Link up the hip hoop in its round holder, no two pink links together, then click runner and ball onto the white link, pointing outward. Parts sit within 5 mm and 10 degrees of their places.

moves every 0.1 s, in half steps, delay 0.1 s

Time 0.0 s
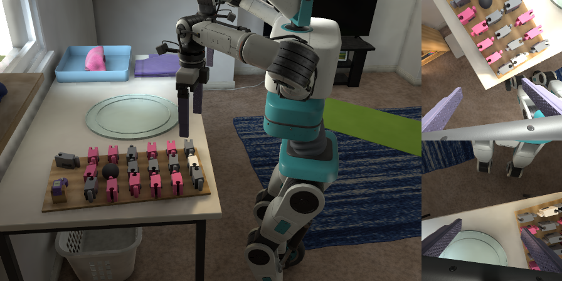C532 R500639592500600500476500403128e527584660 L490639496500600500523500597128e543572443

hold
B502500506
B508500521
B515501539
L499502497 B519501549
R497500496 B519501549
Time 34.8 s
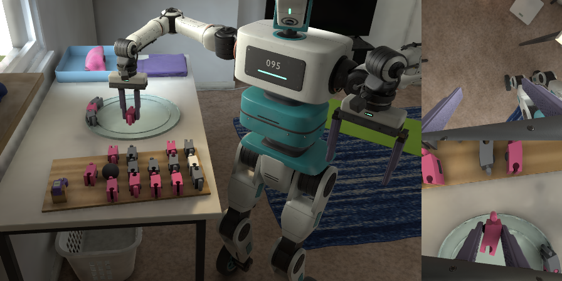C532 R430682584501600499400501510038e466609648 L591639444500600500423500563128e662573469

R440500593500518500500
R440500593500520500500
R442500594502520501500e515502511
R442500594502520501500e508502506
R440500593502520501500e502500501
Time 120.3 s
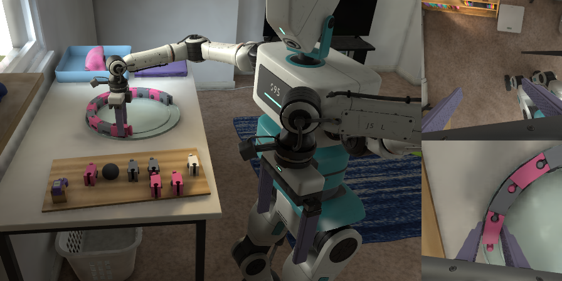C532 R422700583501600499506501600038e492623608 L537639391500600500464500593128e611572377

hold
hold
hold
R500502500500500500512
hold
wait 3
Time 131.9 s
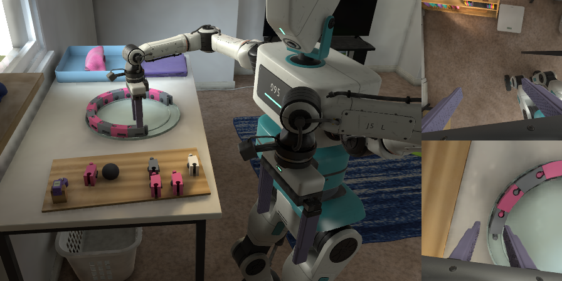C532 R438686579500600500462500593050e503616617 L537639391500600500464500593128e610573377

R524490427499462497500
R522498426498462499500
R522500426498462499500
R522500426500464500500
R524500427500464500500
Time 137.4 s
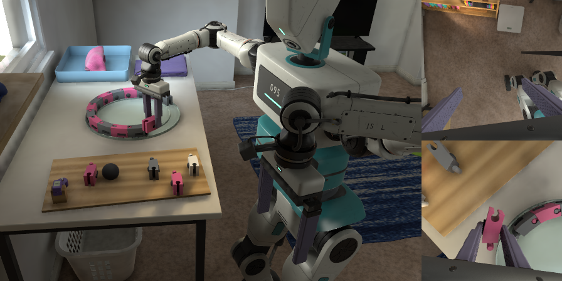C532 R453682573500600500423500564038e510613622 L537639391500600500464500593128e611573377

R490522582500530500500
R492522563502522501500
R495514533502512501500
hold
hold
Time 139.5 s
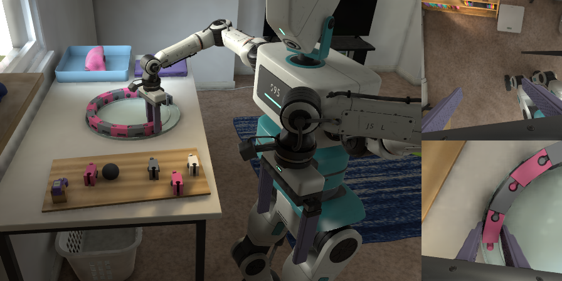C532 R451700591500600500441500581038e515612624 L537639391500600500464500593128e611573377

hold
R500494500
R500464500
R500434496500498500500
R502430477500488500500
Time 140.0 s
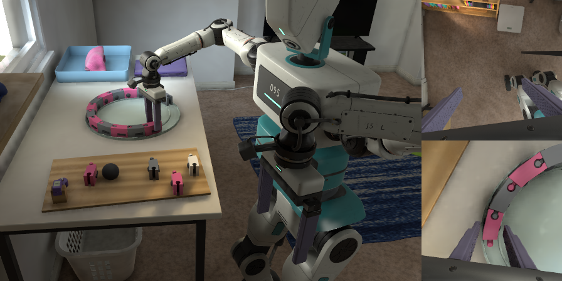C532 R451695591500600500441500581050e516612625 L537639391500600500464500593128e611573377

R506442454500478500500
R508460437500470500500
R508476428500464500500
R507490426500462500500
R508496424500464500500
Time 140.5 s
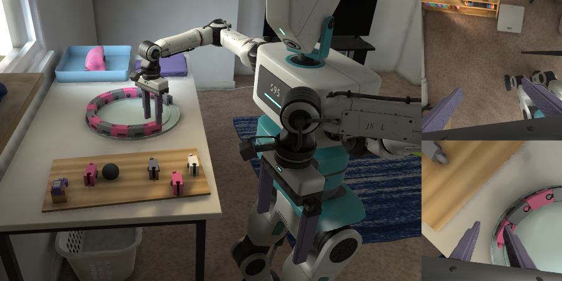C532 R452683577500600500422500563050e513612623 L537639391500600500464500593128e610573377

R509500425499464497500e458510477
R509500426498462499500e456506472
R509500426500462500500
R509500426500464500500
R507500426498464499500
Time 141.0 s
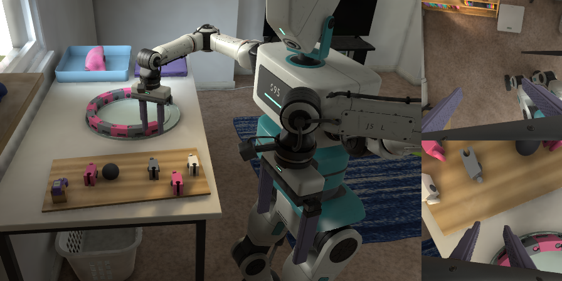C532 R455683556500600500405500532050e502615617 L537639391500600500464500593128e610573377

R509502426498464499500
R509504425500464500500
R508508424500462500500
R509516426500462500500
R510522429498464499500
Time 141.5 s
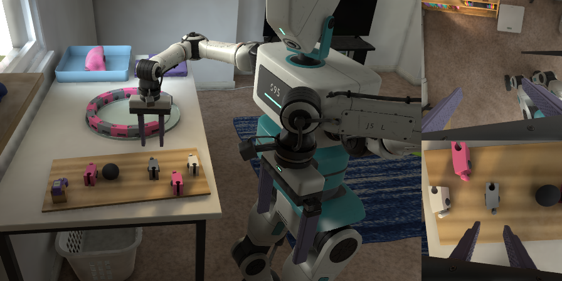C532 R457684536500600500400500497050e489620605 L537639391500600500464500593128e610572377

R507524439497470501500
R505524453499478502500
R503516475500488500500
hold
hold
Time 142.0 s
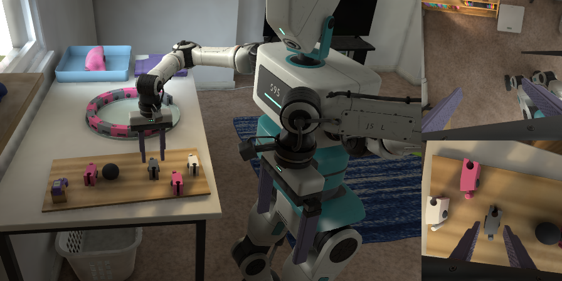C532 R458689523500600500403500476050e482624595 L537639390500600500464500593128e610572377

R500498500
R498502499
R498524499
R497544501499502502500e504510502
R497548501e502506501
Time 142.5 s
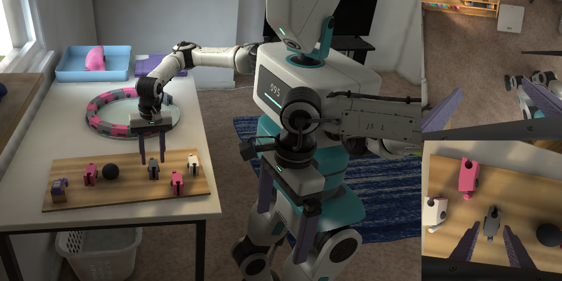C532 R458693523500600500403500477050e482625595 L537639391500600500464500593128e610572377

R500538500e501508498
R500520500
hold
hold
R500500500500500500460
R500500500500500500460
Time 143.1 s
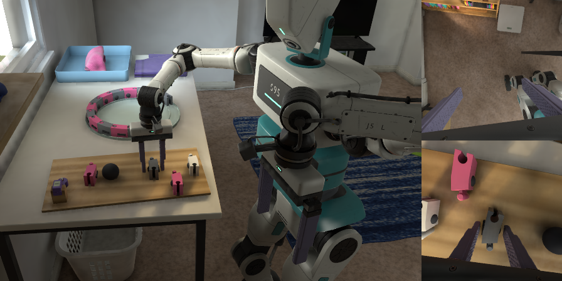C532 R458699523500600500403499478050e482627595 L537639391500600500464500593128e611573377

R500500500500500500460
R500500500500500500462
R500496500
R500478500
R500456500
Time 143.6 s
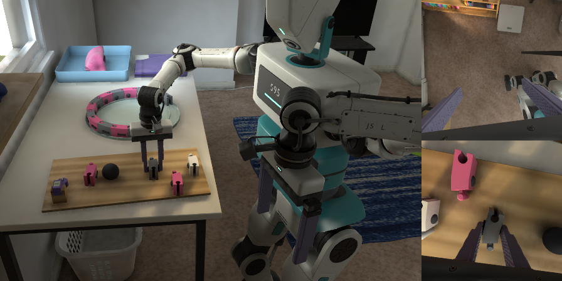C532 R458699523500600500403500478038e482627595 L537639391500600500464500593128e611573377

R500444500
R500440504
R502450528501508498500
R503462555501516498500
R502476579500524500500
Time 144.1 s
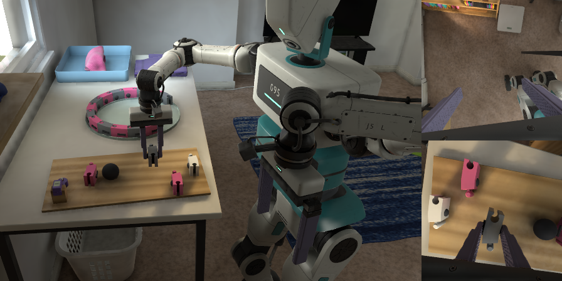C532 R458686526500600500402500480038e483622597 L537639390500600500464500593128e610573377

R503488595500528500500
R505496600501530498500
R505498600501530498500
R505500600500530500500
R503500601500528500500
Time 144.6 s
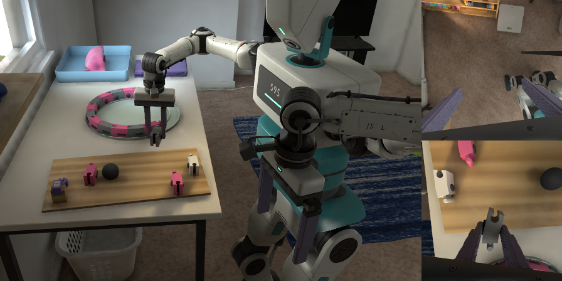C532 R459682551500600499400500505038e499616615 L537639391500600500464500593128e611573377

R503500601502528501500
R504502599503530499500
R504502599501530498500
R503504601500530500500
R505510600502530501500
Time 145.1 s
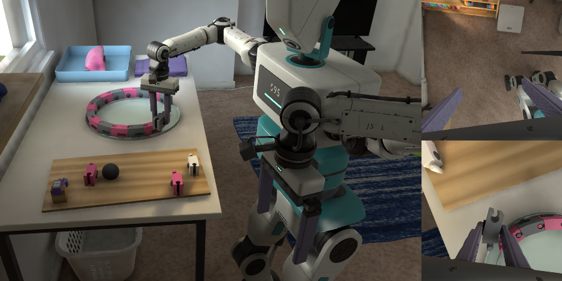C532 R460682578500600500406500533038e518610626 L537639391500600500464500593128e611573377

R505516596502528501500
R502520579500522500500e535494510
R501522558500516500500
R500514533502510501500
hold
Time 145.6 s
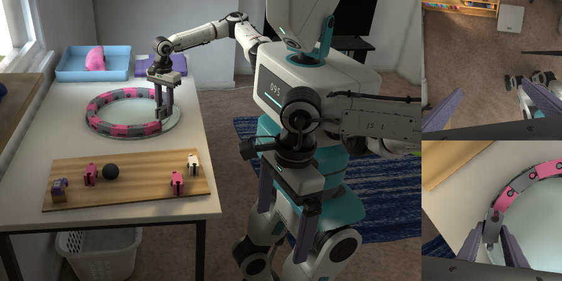C532 R461687601500600499416500554038e530606629 L537639391500600500464500593128e611572377

hold
hold
R501504498
R499508497
R498516499
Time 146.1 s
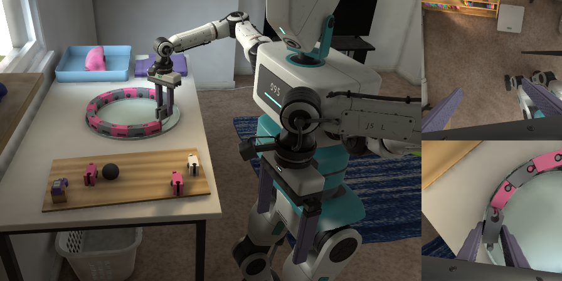C532 R461688602500600500416500555038e530606629 L537639391500600500464500593128e610572377

R500524500
R500536500
R500544500
R499540497
R500532500500502500500
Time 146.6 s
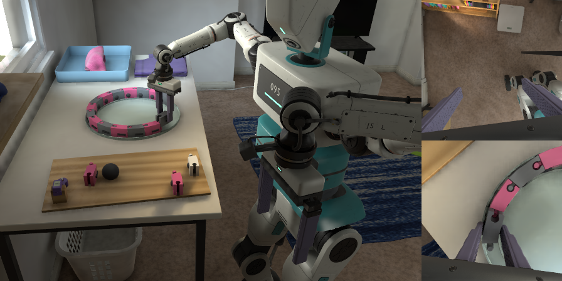C532 R461696602500600500416500555038e528606629 L537639391500600500464500593128e610572377

R500518500
R500506500
hold
hold
R500500500500500500512
hold
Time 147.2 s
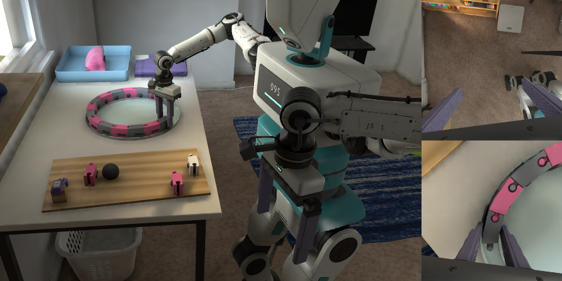C532 R461700602500600500417500556038e527607628 L537639391500600500464500593128e610572377

hold
hold
R500482500
R500446500
R503428484500496500500
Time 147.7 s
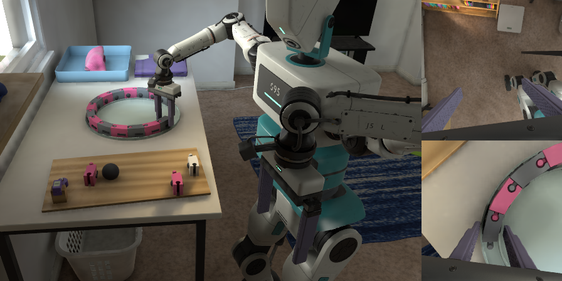C532 R461697602500600500417500556050e527607628 L537639391500600500464500593128e610572377

R509432458498488499500
R514450429498482499500
R515468408500478500500
R518484393501474498500
R520496390501472498500
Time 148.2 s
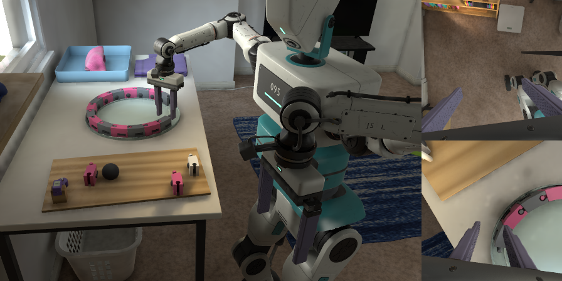C532 R464683585499600500410500543050e527606628 L537639391500600500464500593128e610572377

R521500390500472500500
R520500392498472499500
R520500390498472499500
R520500390498474499500
R521500390500474500500
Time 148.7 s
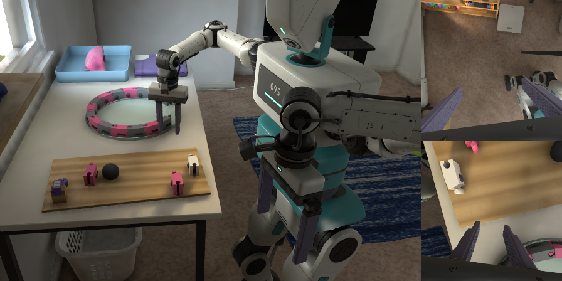C532 R470683555500600500402500517050e509613621 L537639391500600500464500593128e610572377

R519500391500472500500e415522433
R519500391498472499500e419520424
R519500391498474499500e424520417
R520508392498474499500e431526407
R520516392499474502500e439528400
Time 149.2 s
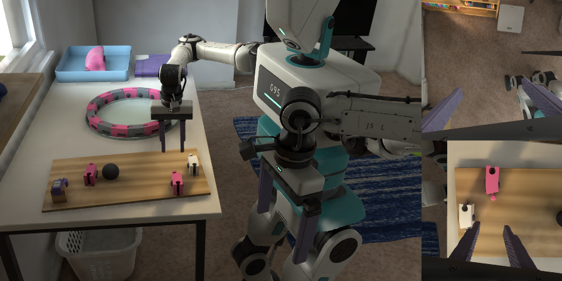C532 R475683525500600500400500492050e486620602 L537639391500600500464500593128e610573377

R519524405498476499500e455526410
R514530425498480499500
R508524451497488501500
R505512480
hold
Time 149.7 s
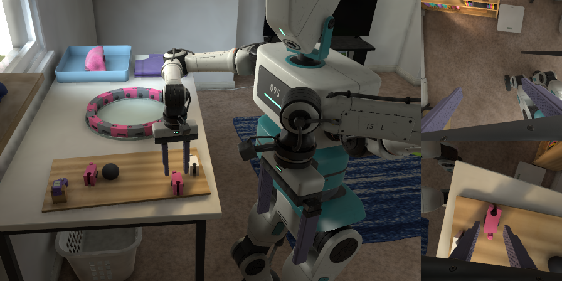C532 R479689505500600500403500475050e475627580 L537639390500600500464500593128e610573377

R499500502500500500500
hold
hold
R502524501
R502548501
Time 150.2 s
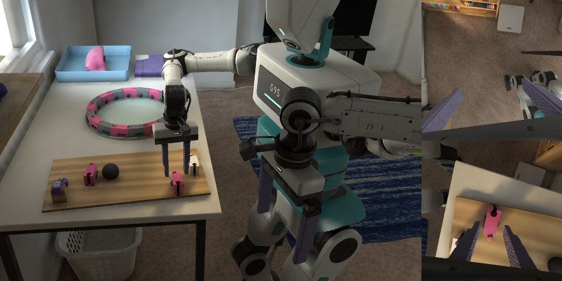C532 R478689505500600500403500475050e475627580 L537639391500600500464500593128e611573377

R500550500
R500538500
R500520500
R500508500
hold
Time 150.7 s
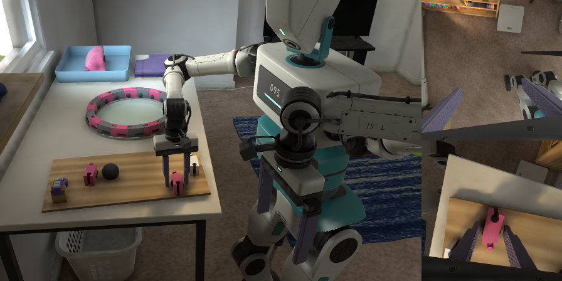C532 R479699505500600500403500475050e476631580 L537639391500600500464500593128e611573377

R500500500500500500460
R500498500500500500460
R500498500500500500460
hold
R500500500500500500460
R500500500500500500490
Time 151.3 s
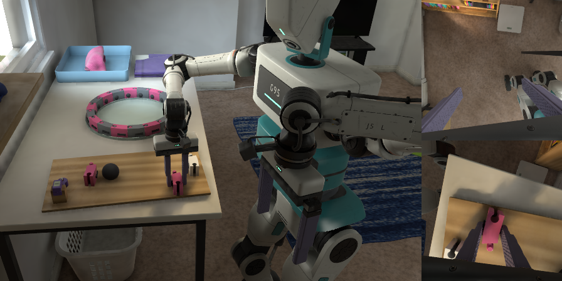C532 R479699505500600500403500475038e476631580 L537639391500600500464500593128e611573377

R500496500500500500490
R500478500500500500490
R500458500
R499444502
R499440506
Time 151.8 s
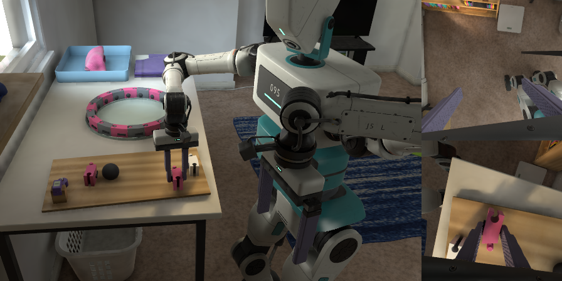C532 R479693505500600500403500475038e476629580 L537639391500600500464500593128e611573377

R497450530501504498500
R494462559501508498500
R490476586500510500500
R488488603500512500500
R489496610500514500500
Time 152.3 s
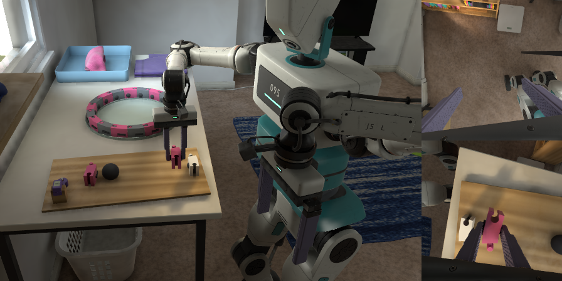C532 R477682520500600499402500481038e480623592 L537639391500600500464500593128e611573377

R489500612501514498500
R489500612503514499500
R488500609502514501500
R488500609500514500500
R488500609500516500500
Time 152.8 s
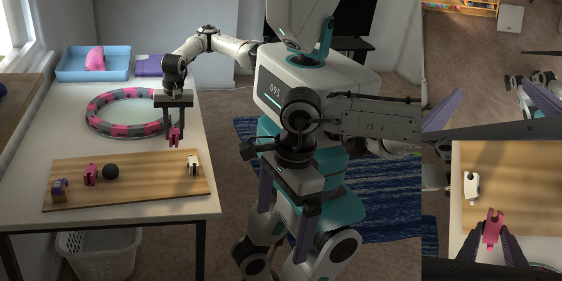C532 R474682550500600499400500494038e502616617 L537639391500600500464500593128e611573377

R489500610502516501500
R489500610503514499500
R487500611503514499500
R487500611500514500500e566478516
R489500612500514500500e560488513
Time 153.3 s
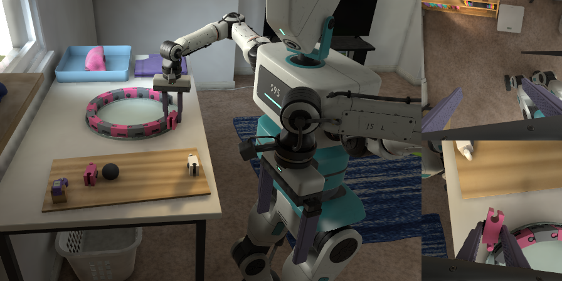C532 R471682580501600500400501508038e526607628 L537639391500600500464500593128e611573377

R488502609502514501500
R488510608502514501500
R490518604502514501500
R491522589502512501500
R492522567502508501500
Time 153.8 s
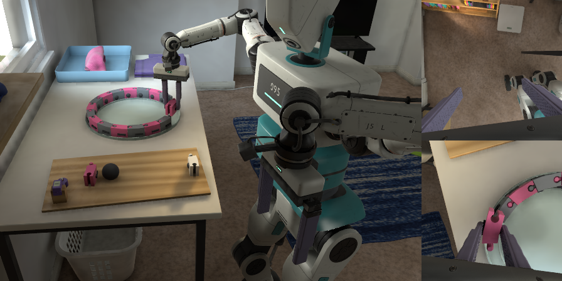C532 R468685610500600499402500521038e538603630 L537639391500600500464500593128e611572377

R494514535
R499504511
hold
hold
R499504497
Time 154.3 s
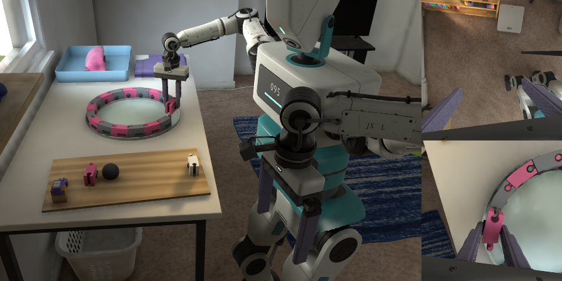C532 R467687616500600500403500523038e539603630 L537639391500600500464500593128e611572377

R501508498500502500500
R501516498
R501524498
R498536499
R500544500
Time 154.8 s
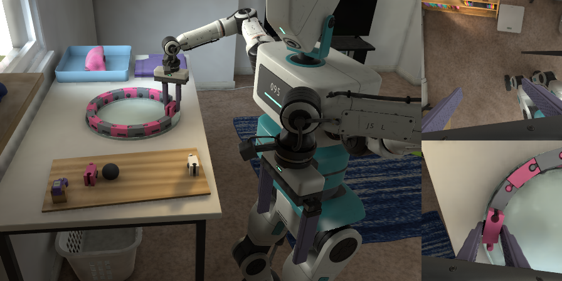C532 R467692616500600500403500524038e538603630 L537639391500600500464500593128e610572377

R500540500
R499532497
R499518497
R500506500500502500500
hold
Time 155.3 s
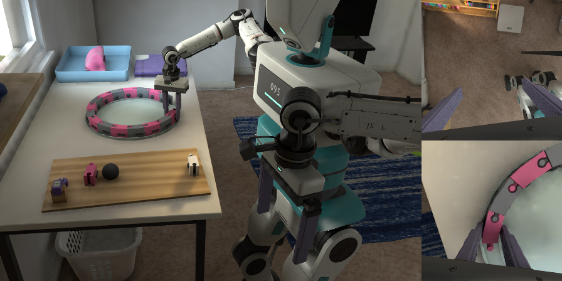C532 R467700616500600500403500524038e535603630 L537639390500600500464500593128e610572377

hold
R500502500500500500512
hold
hold
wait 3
R500480500e508506502
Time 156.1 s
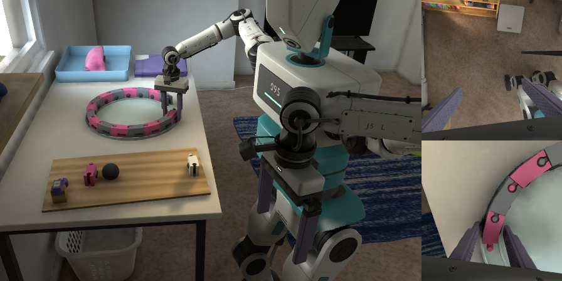C532 R467700616500600500403500525050e535603630 L537639391500600500464500593128e610572377

R500444500
R503428488500498500500
R511434463500494500500
R517450437501490498500
R522468417501486498500
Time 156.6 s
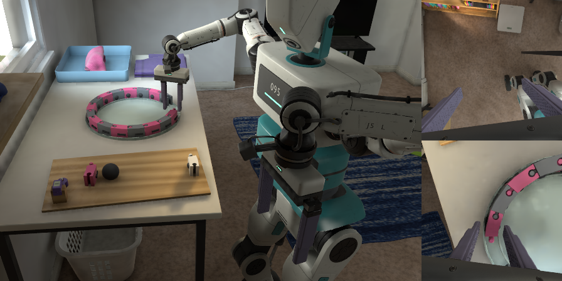C532 R468687612500600500403500523050e539603630 L537639391500600500464500593128e610572377

R524484407500484500500
R526494404498484499500
R527500402498484499500e472516498
R527502402498484499500
R527500402498484499500
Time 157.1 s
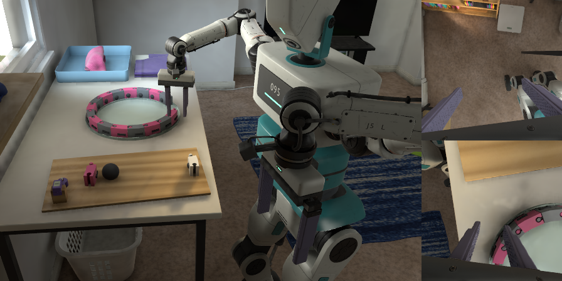C532 R475683587500600501400500509050e535604630 L537639391500600500464500593128e610572377

R527500402498484499500
R527500402498484499500
R527500402498484499500
R527502402500484500500
R526504404500484500500
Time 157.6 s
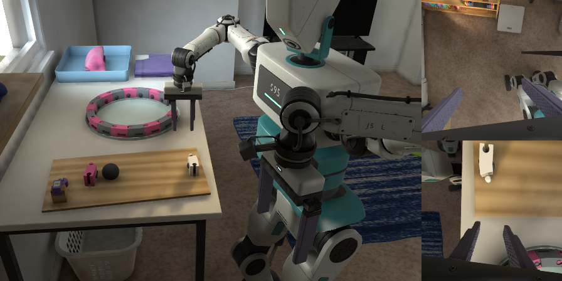C532 R482683561500600500400500494050e519610626 L537639391500600500464500593128e610572377

R526508404498484499500
R526518404498484499500e408534434
R524526416498486499500e422532432
R519528433500488500500
R514522458
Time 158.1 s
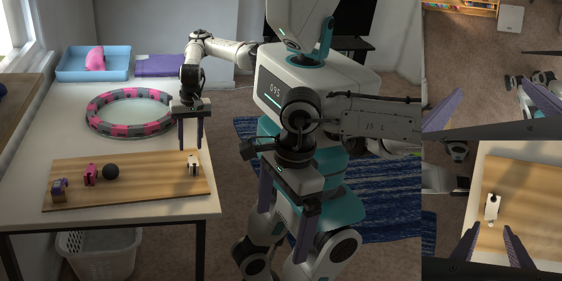C532 R489686535500600500402500479050e494620610 L537639391500600500464500593128e611573377

R504510482498498499500
hold
hold
hold
hold
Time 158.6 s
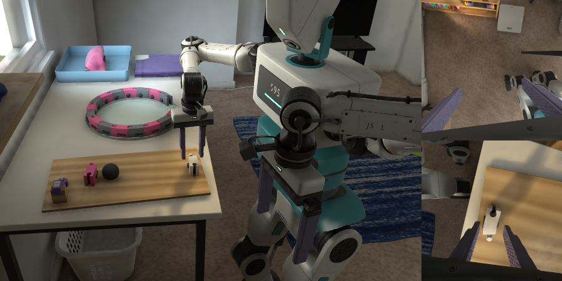C532 R490689530500600500403500476050e489623605 L537639391500600500464500593128e611573377

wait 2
R501500503
hold
R500500500
hold
R500504500
R502524501500498500500
R502544501
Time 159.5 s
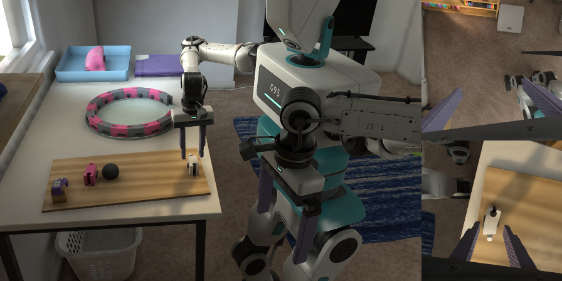C532 R490690530500600500403500476050e490623605 L537639391500600500464500593128e611573377

R502548501499498502500
R500538500
R501520498
hold
R500500500
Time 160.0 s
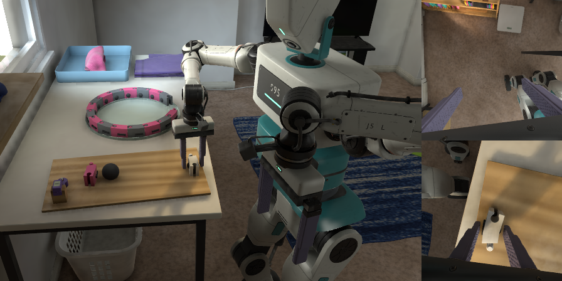C532 R491699530500600500403500475050e490627605 L537639391500600500464500593128e611573377

R500500500500500500460
R500500500500500500460
R500500500500500500460
R500500500500500500460
R500496500
R500478500
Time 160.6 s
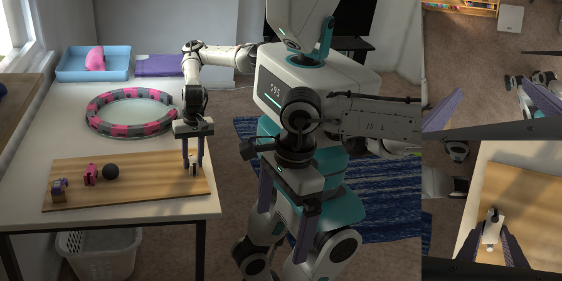C532 R491700530500600500403500475038e490627605 L537639391500600500464500593128e611573377

R500456500
R500444500
R498442504
R492450527
R485462555501502498500
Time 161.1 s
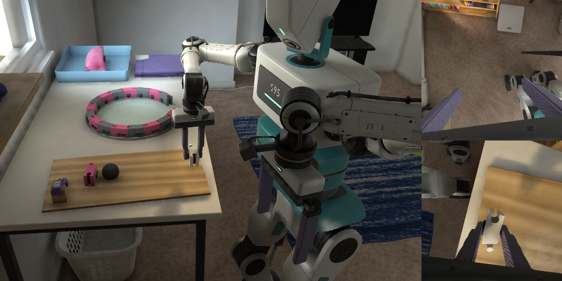C532 R491688530500600500403499475038e490623606 L537639391500600500464500593128e611573377

R478476578501504498500
R471486593502504501500
R470494599502504501500
R472500600500504500500
R472500600500504500500
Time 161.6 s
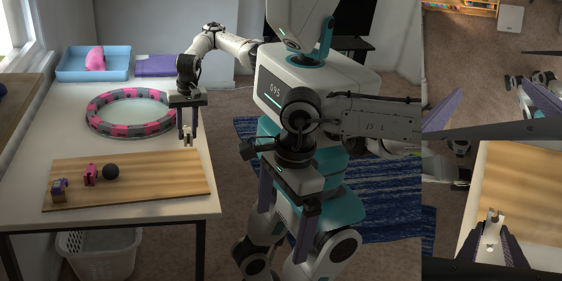C532 R485682551500600500403500478038e510613622 L537639391500600500464500593128e611573377

R475500599502504501500
R477500600502504501500
R476500602502504501500e565480513
R476500602500504500500e556488509
R477500600500504500500e546492506
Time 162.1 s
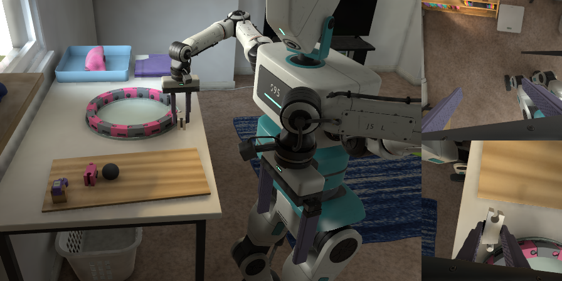C532 R478682579500600500402500481038e532604629 L537639391500600500464500593128e611573377

R477498600502504501500
R478498601502504501500
R480502601502504501500
R480502601502504501500
R481508600502504501500
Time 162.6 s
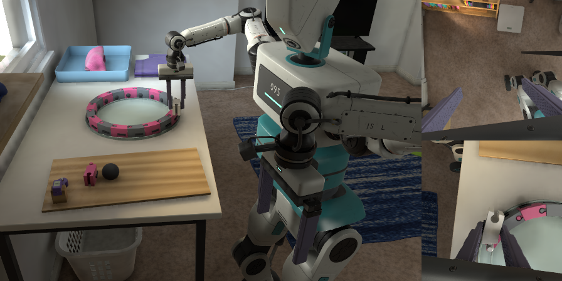C532 R472682606500600499401500485038e542602630 L537639391500600500464500593128e611572377

R485516597502504501500e500504500
R488522581502504501500e491510500
R489522559502504501500
R493512532
R497504510
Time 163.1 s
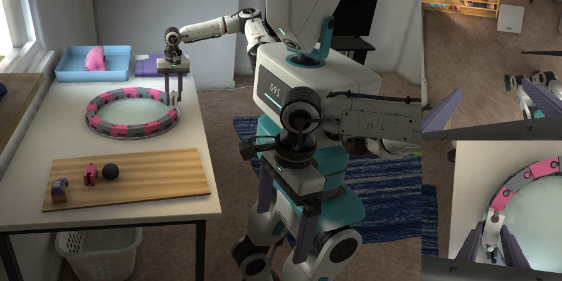C532 R468687630500600499401500489038e541603630 L537639391500600500464500593128e611573377

R500500500
hold
hold
R502504501
R504508500
